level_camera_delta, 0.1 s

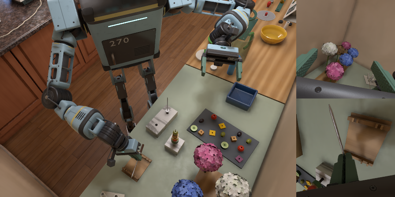R -108 890 340, 43 89 -12, -88 45 16, 3. L 214 559 504, -19 7 -98, -98 -9 18, 110. Base. Camera 972, -6 80 59, 100 7 0

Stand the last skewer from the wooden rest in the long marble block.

R501495511489487493497 L500500500 B500500500
